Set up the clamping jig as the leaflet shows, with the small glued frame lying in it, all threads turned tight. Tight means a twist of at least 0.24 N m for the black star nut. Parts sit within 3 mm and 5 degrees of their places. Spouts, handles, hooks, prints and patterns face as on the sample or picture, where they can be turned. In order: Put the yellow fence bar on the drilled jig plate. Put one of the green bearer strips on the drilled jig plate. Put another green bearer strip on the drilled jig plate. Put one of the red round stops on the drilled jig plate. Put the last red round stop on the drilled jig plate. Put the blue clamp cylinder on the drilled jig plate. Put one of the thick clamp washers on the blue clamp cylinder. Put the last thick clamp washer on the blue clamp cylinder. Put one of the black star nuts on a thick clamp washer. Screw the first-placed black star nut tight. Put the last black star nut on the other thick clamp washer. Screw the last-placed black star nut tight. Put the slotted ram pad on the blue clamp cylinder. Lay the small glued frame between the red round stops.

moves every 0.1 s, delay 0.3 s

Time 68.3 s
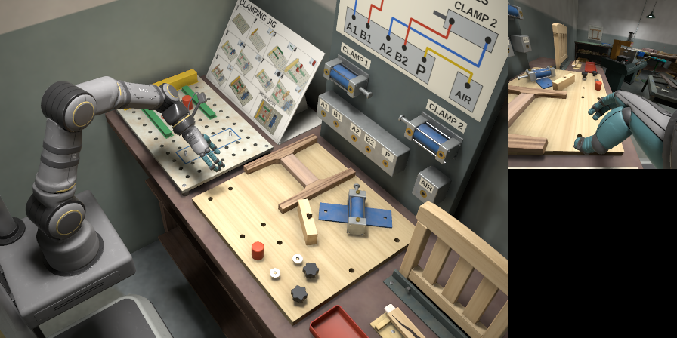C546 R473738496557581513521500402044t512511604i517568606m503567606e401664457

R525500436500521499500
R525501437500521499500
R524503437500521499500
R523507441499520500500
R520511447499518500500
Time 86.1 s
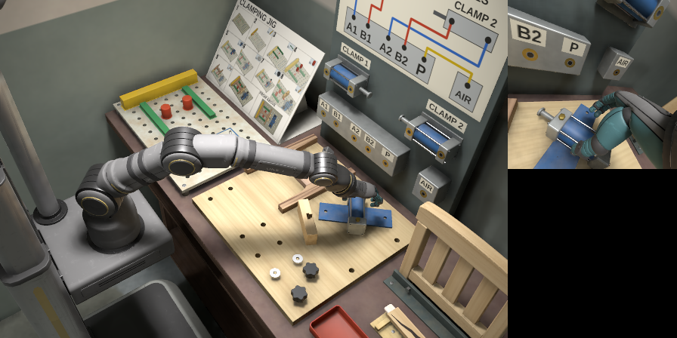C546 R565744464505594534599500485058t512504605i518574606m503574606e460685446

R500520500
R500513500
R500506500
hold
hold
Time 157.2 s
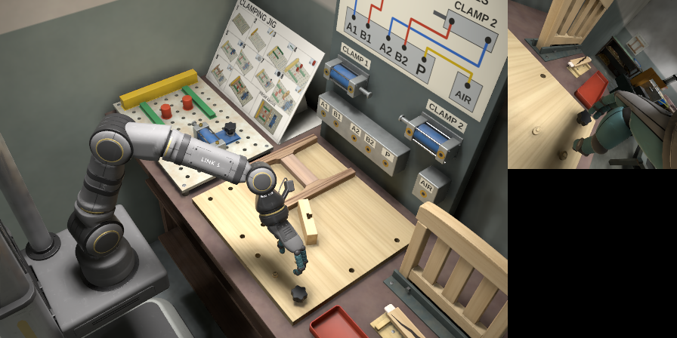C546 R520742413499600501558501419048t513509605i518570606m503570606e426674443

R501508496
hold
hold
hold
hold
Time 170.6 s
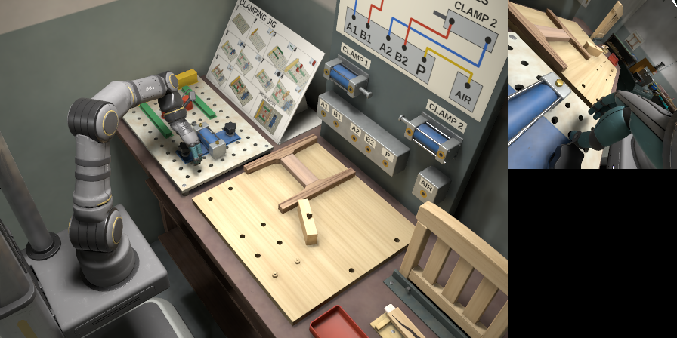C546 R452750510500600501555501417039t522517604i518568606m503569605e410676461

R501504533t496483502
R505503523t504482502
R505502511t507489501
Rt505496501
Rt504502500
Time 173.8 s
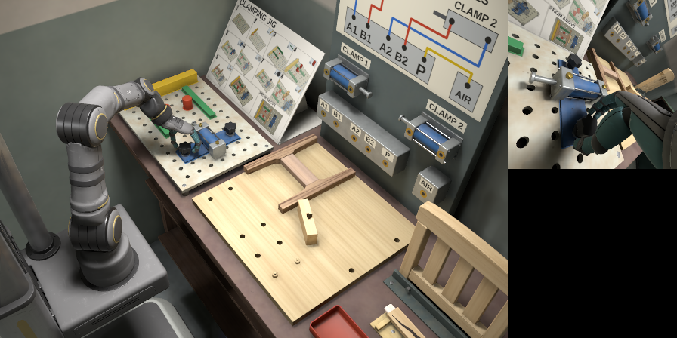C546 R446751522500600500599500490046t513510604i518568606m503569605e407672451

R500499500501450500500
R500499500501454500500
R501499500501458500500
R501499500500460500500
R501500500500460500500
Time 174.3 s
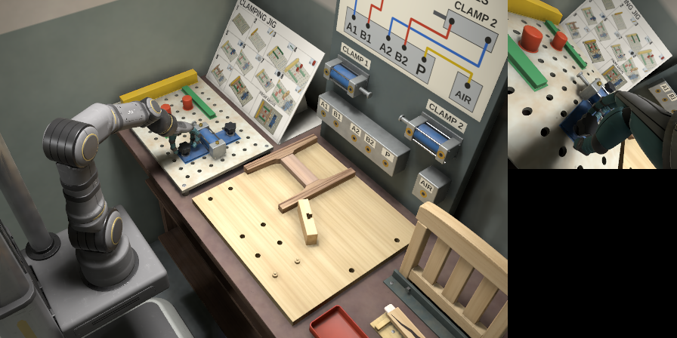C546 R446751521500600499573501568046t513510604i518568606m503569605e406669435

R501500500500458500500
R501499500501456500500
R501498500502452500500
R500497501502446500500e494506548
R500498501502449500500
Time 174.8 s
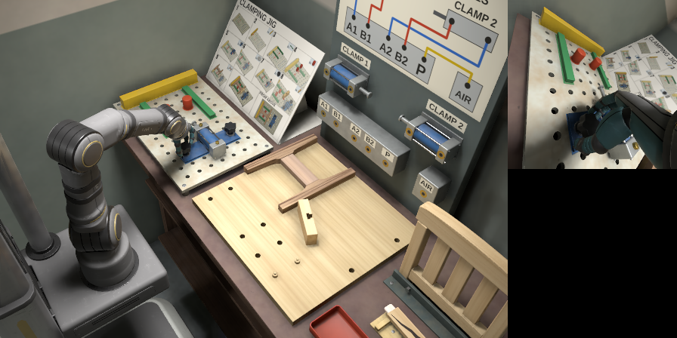C546 R446752521500600498521502598046t513510604i518568606m503569605e409669434

R500498502502465500500
hold
hold
hold
hold
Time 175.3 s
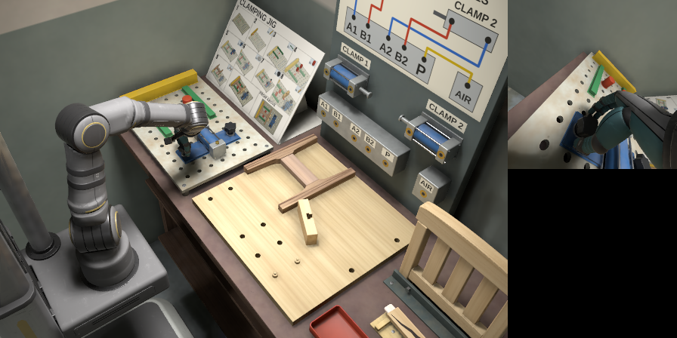C546 R446751521501600499455501589046t513510604i518568606m503569605e408672450

Rt500502500i500498500m500498500
R501499499t500505500i500495500m500495500
hold
Rt500505500i500495500m500495500
Rt500504500i500494500m500495500
Rt500504500i500494500m500495500
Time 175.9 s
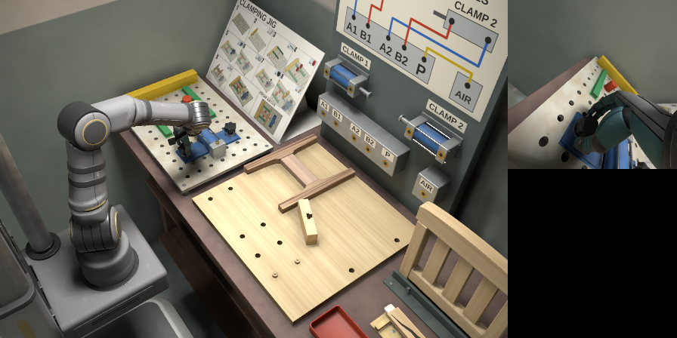C546 R446751521500600500451500587040t513513604i518566606m503566605e408672452

Rt500499500i500494500m500495500
Rt500503499i500497499m500499499
Rt501512498i500492498m501497499
Rt502522495i499488496m501495498
Rt502524494i499486496m501493498
R501500500500506500500i499484496m500491498
R501500500500515500500
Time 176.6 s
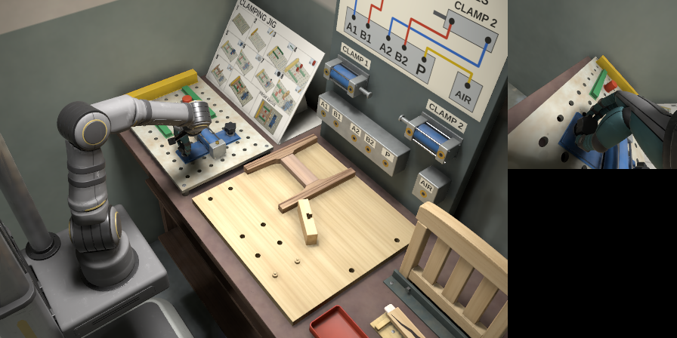C546 R446751521500600500451501587031t513516604i518560605m503561605e408672452

R501500500500530500500
R501501499499545500500t501523493
R501501499500550500500
R501501500501547500500
R501500500501543499500
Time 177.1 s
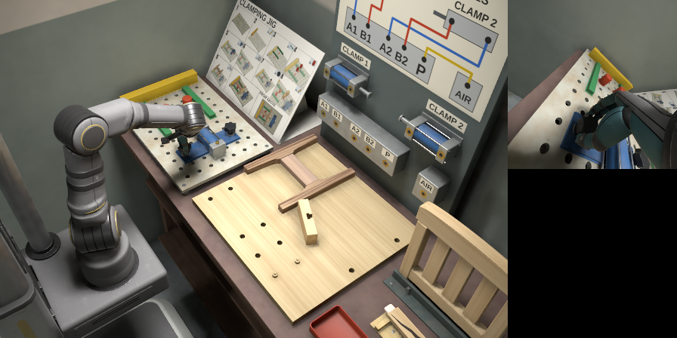C546 R446751521500600499471501596030t513517604i518559606m503560605e408671447

R501500500501540499500
R501500500501539500500
R502500500500539500500
R502500500500534500500
R502500500500526499500
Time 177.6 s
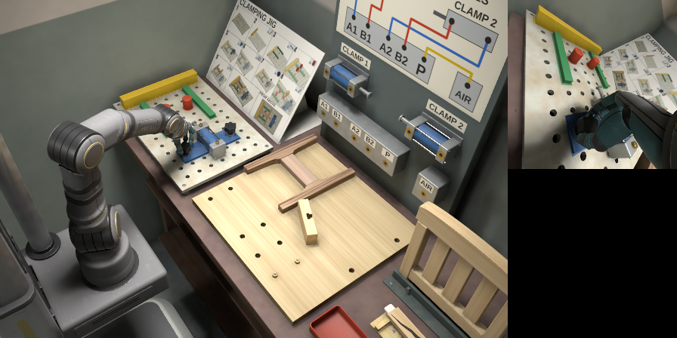C546 R446751521500600499536501593030t512518604i518560606m503561606e410669432

R502500499500517499500
hold
hold
Rt503522494i499484495m500491497
hold
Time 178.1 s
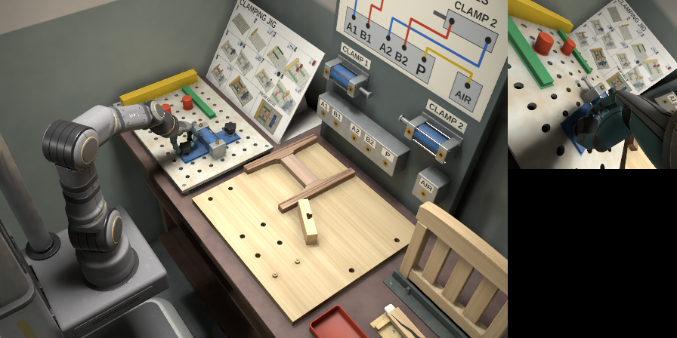C546 R446751522500600500570500572030t512518604i518560606m503561606e407669434

hold
R502500499499521501500
R502500499500541500500
R502500499500543500500
R502500499500531499500
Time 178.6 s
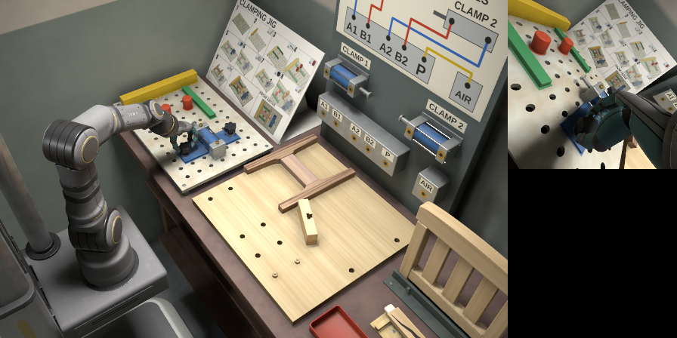C546 R446751521500600500572500570030t513518604i517560606m503560605e407669434

R501500499500516499500
hold
hold
hold
hold
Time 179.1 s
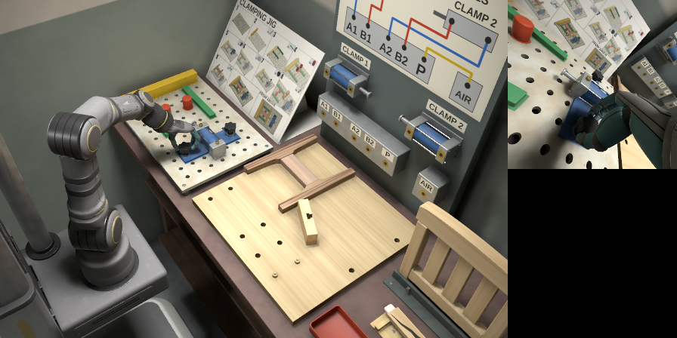C546 R446751522500600500595500532030t513518604i517559605m503560605e406670441

R502500498500522501500
R502500498500542501500
R501500499500543500500
R501500499500530499500t500523493m501492497
R500500499500515500500
R500500499500506500500
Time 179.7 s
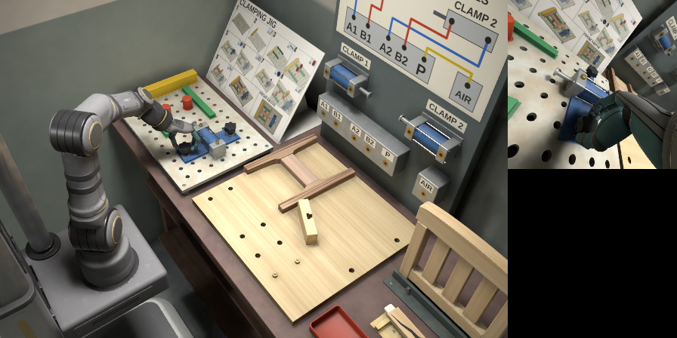C546 R446751522499600500599501511030t514517604i517559605m503560605e407671446

hold
hold
hold
R501500498500522500500
R501500498500541500500
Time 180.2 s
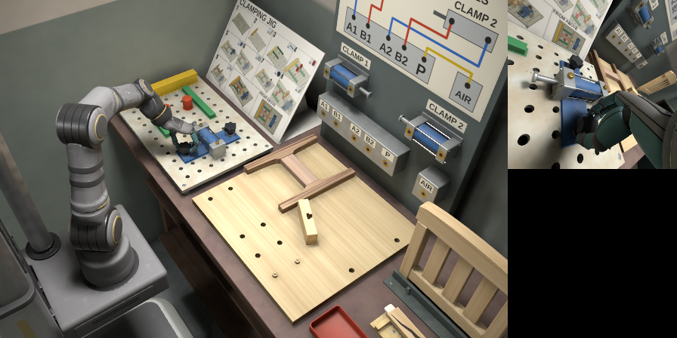C546 R446751522500600500599500484030t513518604i517559605m503560605e407672452

R501500498500542500500
R501500498500529500500
R500500498500515500500
hold
R500499499
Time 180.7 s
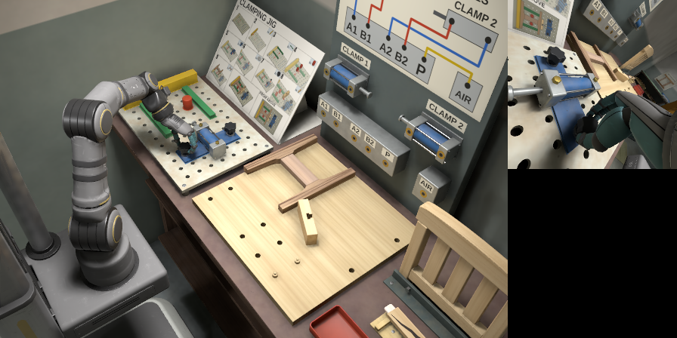C546 R447751521500600500586500448030t513517604i517559605m503560605e407675460

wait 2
R500500499500499501500
hold
Rt500523494
hold
R500499499500511500500
R501500498500533500500
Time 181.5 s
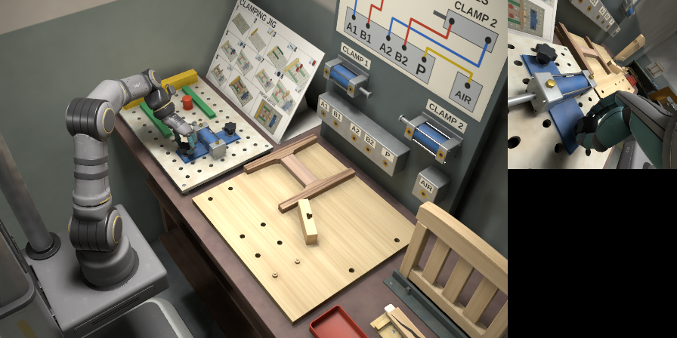C546 R447751521500600500580500440030t513517604i517559605m503560605e408677463

R500500498500542500500
R500500498500535500500
R500499499500521500500
hold
hold
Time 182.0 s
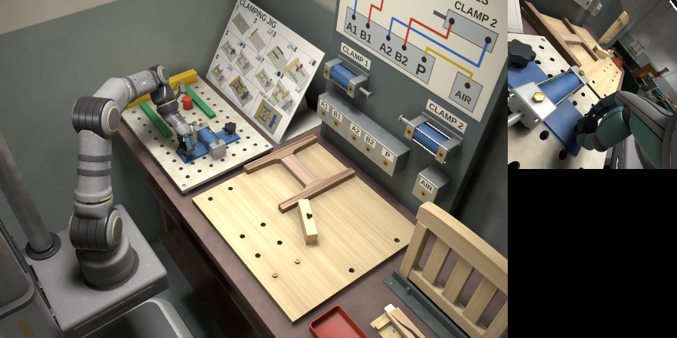C546 R447751521500600500556500417030t512517604i517559605m503560605e409680468

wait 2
Rt501512498i500493499m500496499
Rt501500500i500500501m500499500
Rt500499500i500501500m500501500
Rt500499500i499502500m500502500
Rt500499500i499502499m500502500
R500500499t500498500i500503500m500503500
Rt500493500i500508500m500506500
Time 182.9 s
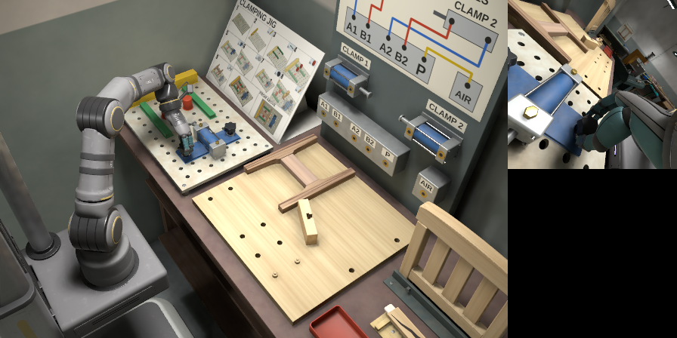C546 R447751521500600500545500411034t511515605i518561606m503562605e410682471

Rt501495500i500507500
Rt501497500
Ri500501500
R501499500500496501500
R501500500500488501500
R500500500500475500500
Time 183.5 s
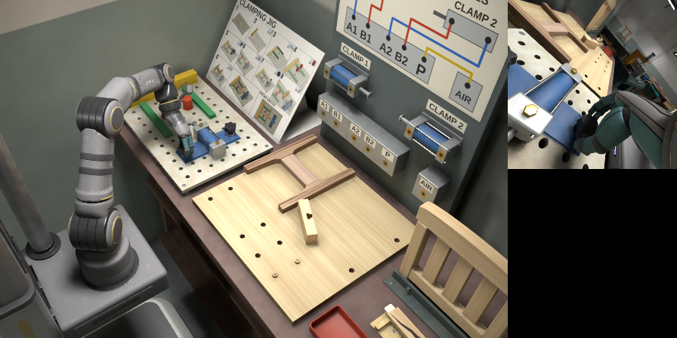C546 R447751521500600500545500411046t512510605i517569606m503568605e410682471

R500500500500461500500
R500499500500450500500
R500499500500444500500
R500499500500442500500
R500499500500442500500
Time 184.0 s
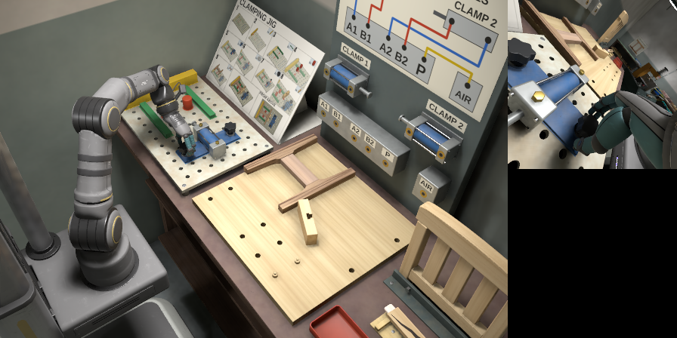C546 R447752521500600500566500425046t512510605i517568606m503568605e409679467

R500500500500443500500
R499500499500443500500
R499500499500451500500
R500499499501465500500
R500499500501480500500
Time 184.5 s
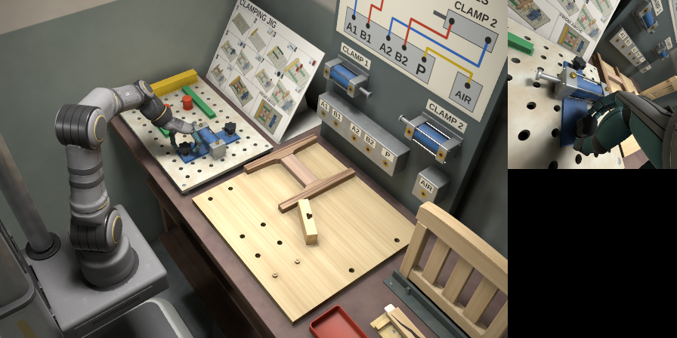C546 R446751522500600499600500498046t512510605i517568606m503568605e407671449

hold
hold
hold
hold
Rt501505500i500495500m500495500
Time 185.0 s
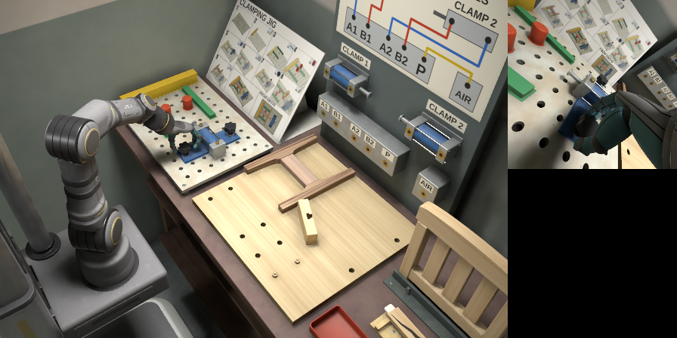C546 R446751521500600500589500546046t512510605i517568606m503568605e406670439

hold
Rt501505500i500495500m500495500
Rt500505500i500494500m500495500
Rt500504500i500494500m500495500
Rt500504500i500493500m500495500
Rt500504499i500496499m500498499
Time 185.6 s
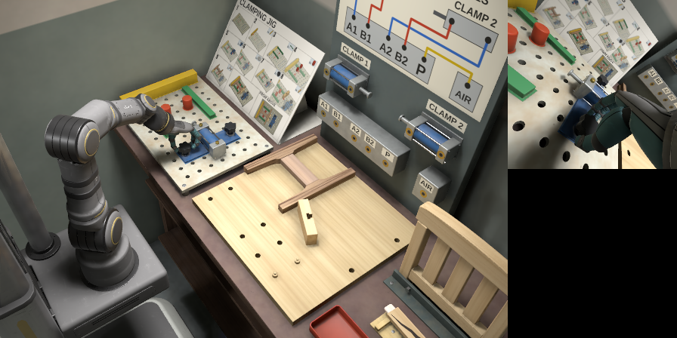C546 R446751521500600500589500546036t513514605i517563606m503563605e406670439

Rt501513497i500491497m500496498
Rt502521494i500486495m500493497
Rt502523493i499484495m500492497
R501499499500512500500t501523494m500491498
R502499499500533500500i499484496
R502499499500543500500
R502499499500536500500
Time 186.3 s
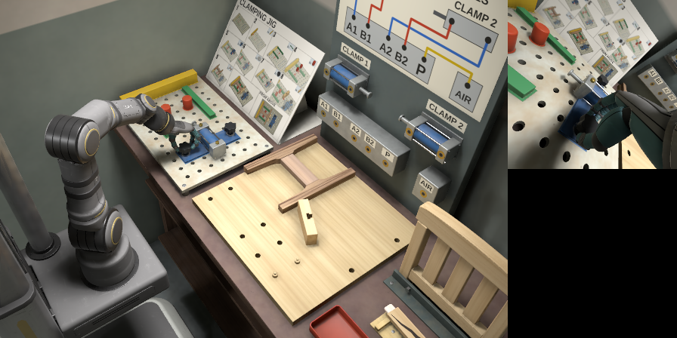C546 R446751521500600500589500545030t513518604i518560605m503561605e406670439

R501499499500522500500
Rt505523493m501491497
hold
hold
hold
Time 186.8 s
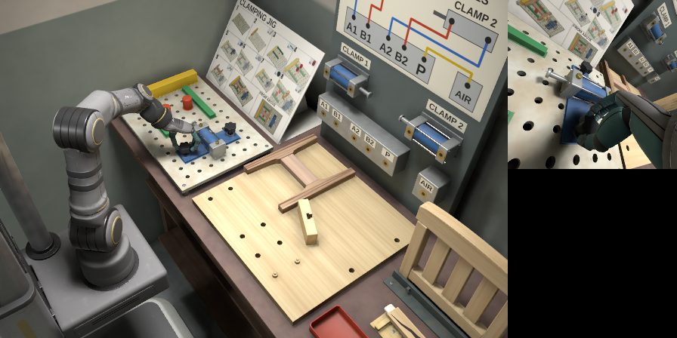C546 R446751522500600500600500503030t510517604i518559605m503561606e407671448

R501499498500512500500t507523494
R501499498500523500500
R501499498500525500500
R501499498500519500500
R501499498500511500500t508523493
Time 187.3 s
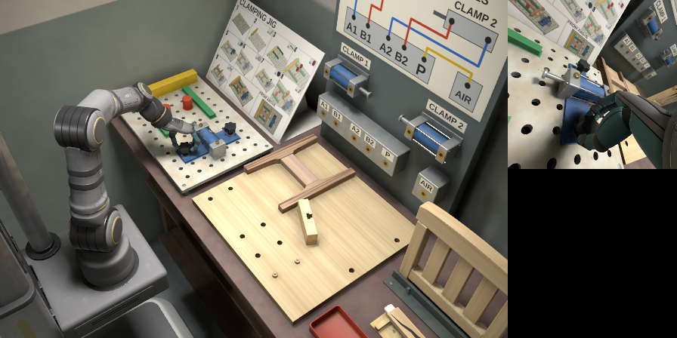C546 R446751522500600500600500495030t511518604i519559605m504561605e407671449

hold
hold
hold
R501499498500523500500e498508519
R501499498500543500500t509524493m499491497
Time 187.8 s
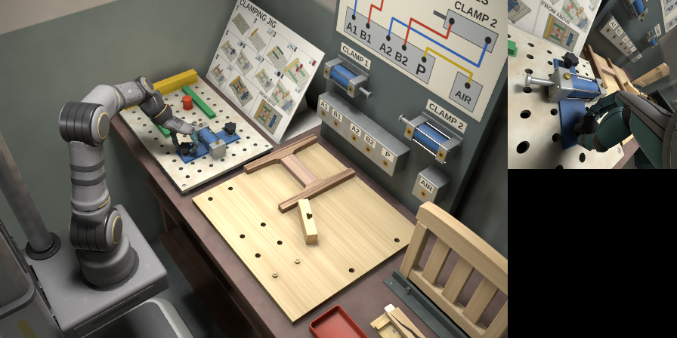C546 R446751522500600500597500474030t510517604i519559605m504561605e407673455

R501499498500544500500
R501499498500531500500
R500499498500516500500t513524493
hold
hold
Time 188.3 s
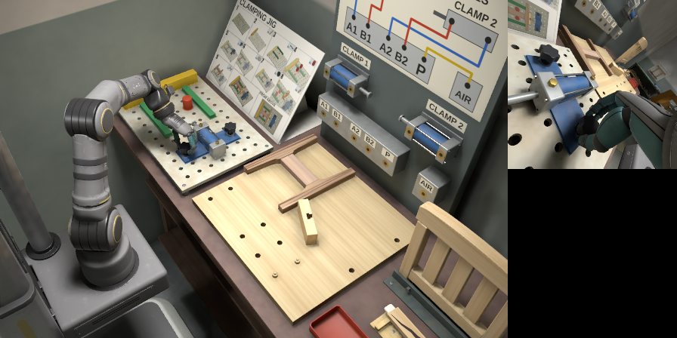C546 R447751522500600500580500440029t508518604i520558605m503561605e407677462

Rt516524492
hold
hold
R500499498500513501500
R501499498500523501500
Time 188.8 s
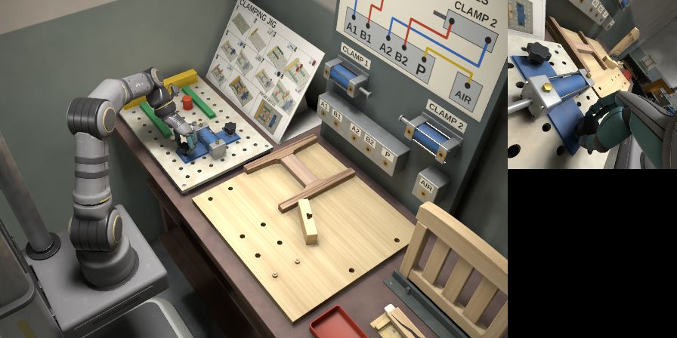C546 R447751522501600500574500433029t508518604i520558605m503561605e408678465

R501499498500526501500
R500499498500521500500i496484495
R500499498500513500500
hold
hold
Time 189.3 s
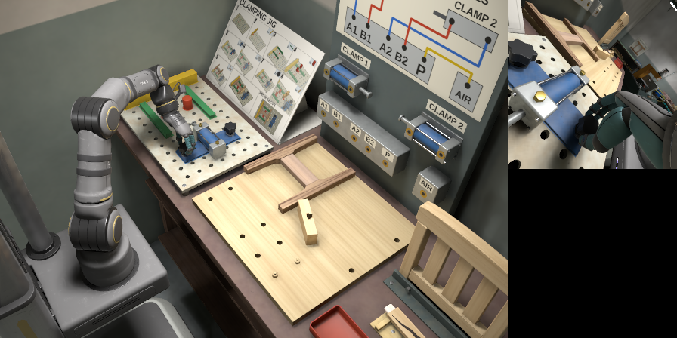C546 R447751521500600500559500419029t508518604i520558605m503561605e409680468

hold
Rt509512498i498492498m500495499
R499498498t501500500i500500501m500499500
R499497498t500499500i500501500m500501500
R499496498t501499500i500502500m500502500
R500493499t501499500i499502499m500503500
R501491500t501498500i500502500m500503500
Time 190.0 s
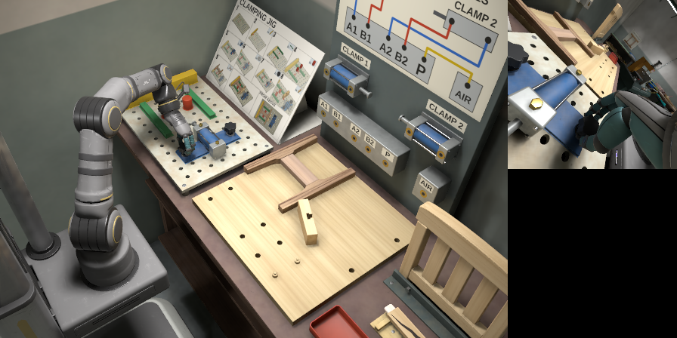C546 R447751521500600500554500416030t506517604i520558606m503561606e409681470

R501486500t503493500i499508500m500507500
R502482498t504495501i499507500m500504500
R510478491500497500500t504497501i498505500
R519477482501493499500
R531481471502488498500t502501500
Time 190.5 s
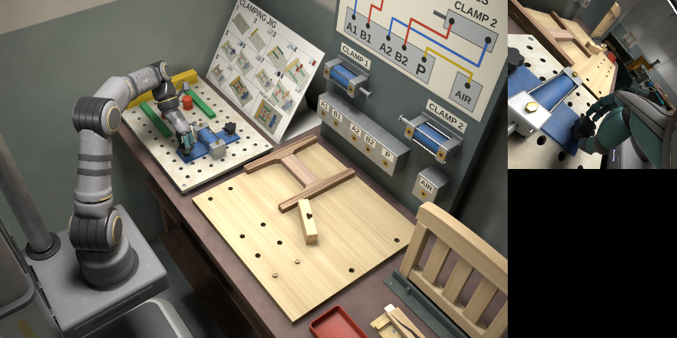C546 R447749521500600500552500415038t508513604i520563606m503565606e409681470

R541486462502484497500
R547491457502482497500
R549495455503482497500
R549497455503481497500
R549498454503481497500
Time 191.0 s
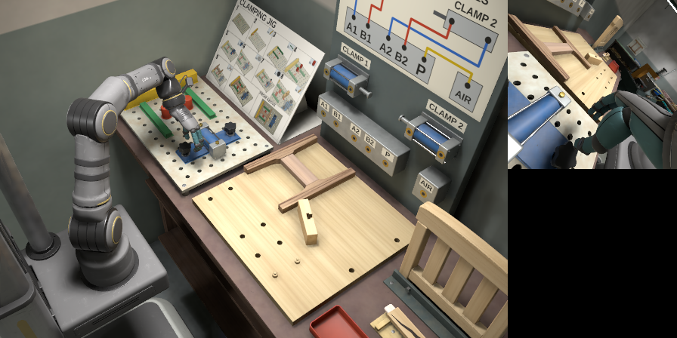C546 R456740513502600502562500421045t512511605i518568606m503568606e410675460

R548498455503481497500
R548498455503481497500
R549499455504482497500
R549499454504482498500
R549498454504482498500
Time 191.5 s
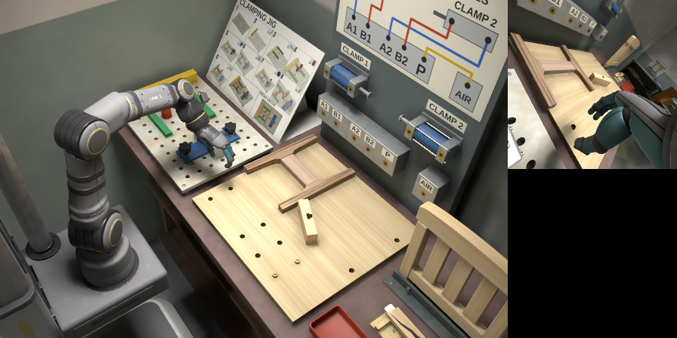C546 R475739496504600507579500439044t512511605i518568606m503568606e410670442

R549498455504481498500
R549499455504481498500
R549499455504481499500
R548499456504482499500
R548498457504482498500
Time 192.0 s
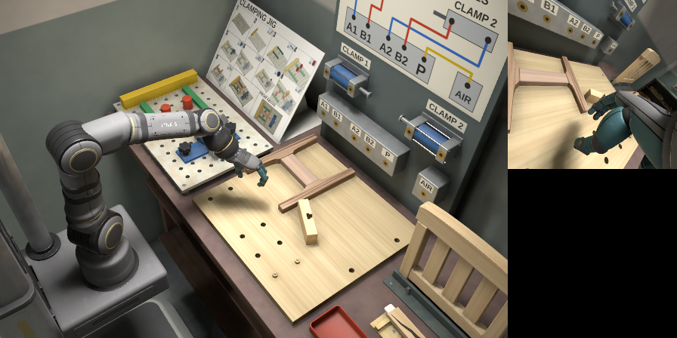C546 R497738476504599514594501466044t512511605i518568606m503568606e409669432

R549498457504482497500
R550499456504482498500
R548504458504482498500
R544510463504482498500
R532514473504487498500
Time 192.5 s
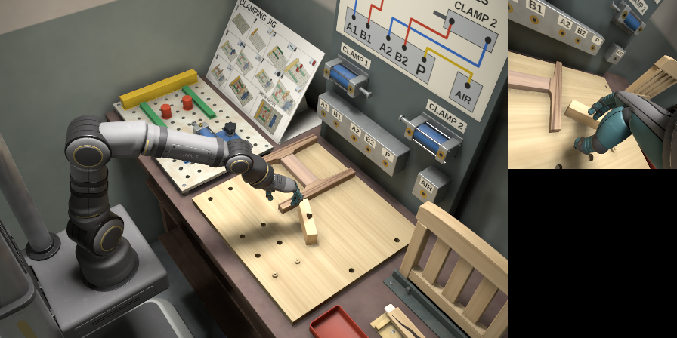C546 R517738458500598521600502491044t512511605i518568606m503568606e416671438

R520516483503492499500
R509512493
R503508498
hold
hold
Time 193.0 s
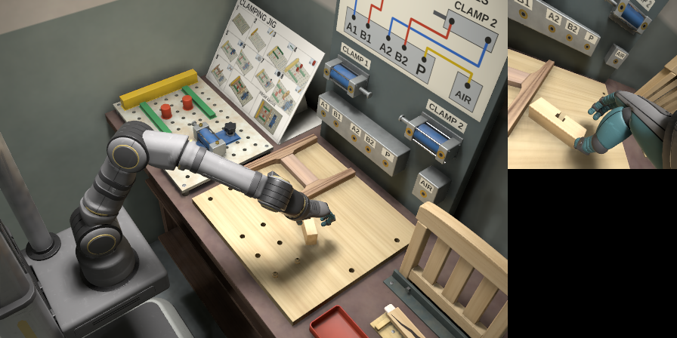C546 R534742443496597525599501513044t512511605i518568606m503568606e436678441

hold
hold
hold
R500500500
hold
R499500500
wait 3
